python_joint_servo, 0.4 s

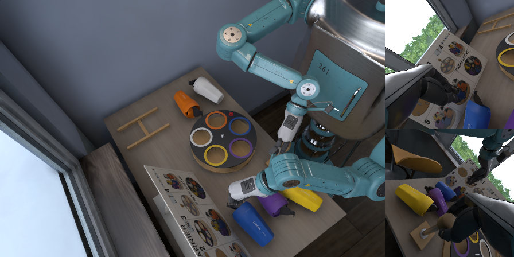R joints 89 9 -109 125 39 -85 106, 328 38 171, 0 0 -100, 94 33 0, 34, tips 15 21 124, 21 70 125, 4 70 125. L joints 49 12 -29 86 29 -84 7, 580 107 203, 0 0 -100, -91 42 0, 0, tips 14 -39 125, 21 -48 125, 4 -50 125. Torso joints 418. Base. Camera 768 298 1015, -21 -51 -83, -83 54 -12
right.servo_j([1.560, 0.153, -1.905, 2.186, 0.677, -1.479, 1.852])
right.gripper.move(0.034)
right.move_thumb(0.015, 0.021, 0.124)
right.move_index(0.021, 0.070, 0.125)
right.move_middle(0.004, 0.070, 0.125)
left.servo_j([0.853, 0.205, -0.514, 1.502, 0.503, -1.459, 0.118])
left.gripper.move(0.000)
left.move_thumb(0.014, -0.039, 0.125)
left.move_index(0.021, -0.048, 0.125)
left.move_middle(0.004, -0.050, 0.125)
torso.move(0.418)
base.move(0.000, 0.000, 0.000)

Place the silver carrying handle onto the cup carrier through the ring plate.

right.servo_j([1.579, 0.154, -1.893, 2.195, 0.700, -1.481, 1.852])
right.gripper.move(0.018)
right.move_thumb(0.019, 0.055, 0.112)
right.move_index(0.020, 0.046, 0.117)
right.move_middle(0.004, 0.058, 0.121)
left.servo_j([0.848, 0.205, -0.515, 1.499, 0.501, -1.452, 0.116])
left.move_thumb(0.015, -0.042, 0.124)
left.move_index(0.021, -0.049, 0.125)
left.move_middle(0.004, -0.049, 0.125)
torso.move(0.421)
